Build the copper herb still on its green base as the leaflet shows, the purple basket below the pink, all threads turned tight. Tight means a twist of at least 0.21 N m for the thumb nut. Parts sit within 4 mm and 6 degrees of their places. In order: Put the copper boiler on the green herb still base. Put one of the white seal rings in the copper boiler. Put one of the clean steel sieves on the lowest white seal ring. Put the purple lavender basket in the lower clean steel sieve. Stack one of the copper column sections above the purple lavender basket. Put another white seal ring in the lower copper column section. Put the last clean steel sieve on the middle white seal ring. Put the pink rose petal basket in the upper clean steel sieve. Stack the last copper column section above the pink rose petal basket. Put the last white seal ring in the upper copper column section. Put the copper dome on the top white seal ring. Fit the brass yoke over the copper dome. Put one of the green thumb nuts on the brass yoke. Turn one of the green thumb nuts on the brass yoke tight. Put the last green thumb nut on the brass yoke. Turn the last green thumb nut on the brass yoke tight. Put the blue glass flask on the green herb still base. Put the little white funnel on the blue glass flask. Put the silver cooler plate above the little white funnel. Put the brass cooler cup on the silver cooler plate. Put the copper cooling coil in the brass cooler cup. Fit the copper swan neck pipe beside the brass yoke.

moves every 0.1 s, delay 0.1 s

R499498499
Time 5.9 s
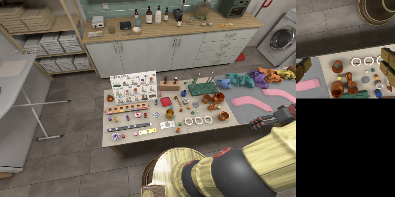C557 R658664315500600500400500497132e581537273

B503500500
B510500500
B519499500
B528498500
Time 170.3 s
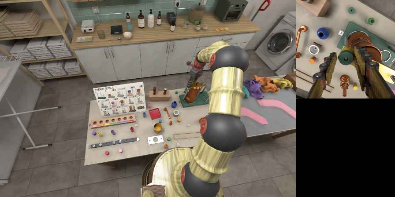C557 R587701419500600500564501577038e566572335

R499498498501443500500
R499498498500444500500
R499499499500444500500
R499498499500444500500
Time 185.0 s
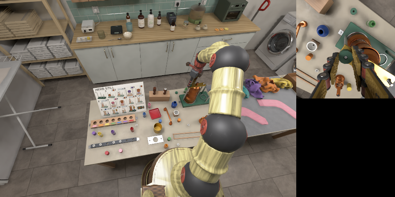C557 R587701419500600500584500555027e566572335

R498498500500557500500
R499498500500545500500
R499498500500523500500
R499498500500507500500
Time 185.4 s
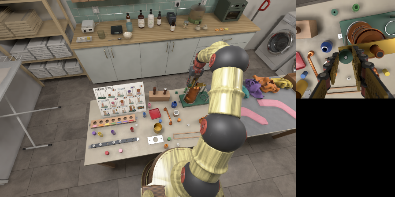C557 R587701419500600500600500497027e566572335

hold
hold
R499498500500499500511
hold
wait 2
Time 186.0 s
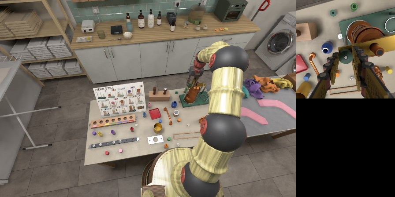C557 R587701419500600500600500496027e566572335

hold
hold
hold
hold
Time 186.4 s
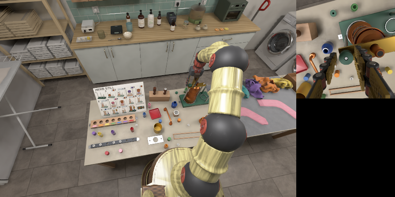C557 R587701419500600500600500496038e566572335

R500498498500488500500
R499498498500467500500
R499498499501450501500
R499498499501444501500
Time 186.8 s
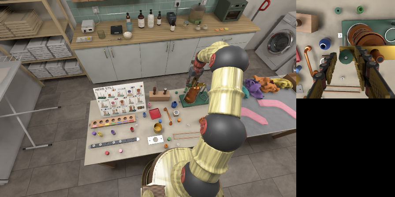C557 R587701419500600500593500536038e566572335

R500498498500444500500
R500498498500444500500
R499498499500443500500
R499499499500443500500
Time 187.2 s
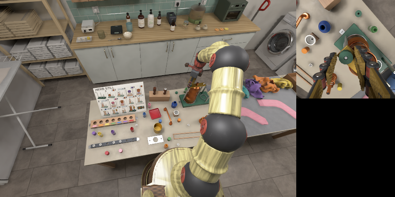C557 R587701419500600500538500592038e566572335

R499499499500444500500
R500498499500444501500
R500498499500444501500
R500498498500444500500
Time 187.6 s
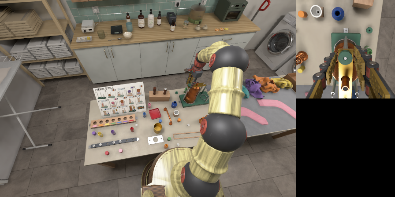C557 R587701419499600500460500591038e566572335

R499498498501444500500
R499498499501443500500
R500498499500443500500
R500499498500444500500
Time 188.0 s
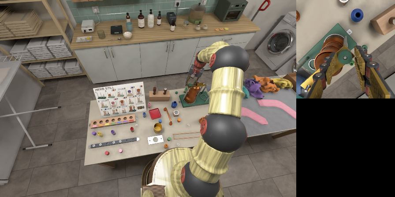C557 R587701419500600500406500533038e566572335

R499498499500444500500
R499498499500444500500
R499498499500444500500
R500499498500444501500
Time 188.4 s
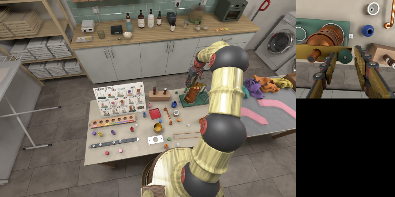C557 R587701419500600500411500455038e566572335

R500498498500443501500
R500498499500443500500
R499498499501444500500
R499498499501444500500
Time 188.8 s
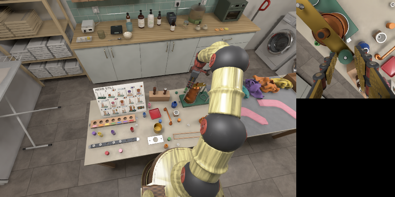C557 R587701419500600500471500404038e566572335

R499498499501444500500
R499498499500444500500
R499498498500444500500
R500498499500443500500
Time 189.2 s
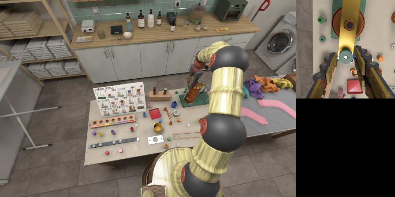C557 R587701419500600500549500413038e566572335

R500498499500453500500
R499499498500470500500
R499498498500486501500
R499498499500495501500
